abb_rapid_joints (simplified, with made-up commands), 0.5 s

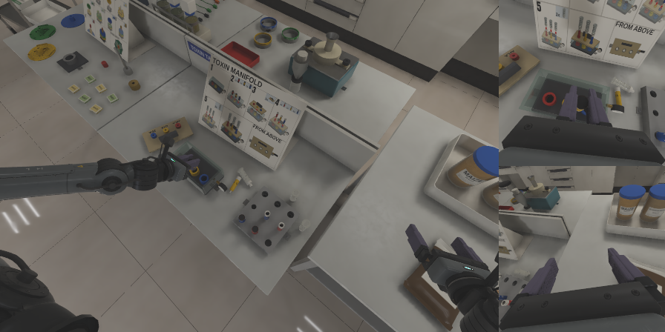R joints 94 81 -122 128 -9 -35 -86, 512 -307 279, 80 17 -58, 21 -98 0, 94. L joints -4 81 -40 118 0 -30 -101, 448 392 137, 72 -7 -69, -9 -100 0, 21. Torso joints 762. Base. Head 29 63. Camera 215 31 835, 40 22 -89, 49 -87 0
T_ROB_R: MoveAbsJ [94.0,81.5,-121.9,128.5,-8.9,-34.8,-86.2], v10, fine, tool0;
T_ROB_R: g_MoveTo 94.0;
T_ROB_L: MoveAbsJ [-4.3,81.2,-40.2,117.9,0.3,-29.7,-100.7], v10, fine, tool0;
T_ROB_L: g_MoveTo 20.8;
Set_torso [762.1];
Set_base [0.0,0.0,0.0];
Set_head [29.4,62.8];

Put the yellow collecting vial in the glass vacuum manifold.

T_ROB_L: MoveAbsJ [-3.5,79.2,-39.7,113.1,-0.5,-29.0,-99.0], v80, fine, tool0;
T_ROB_L: g_MoveTo 15.9;
Set_head [29.5,62.9];
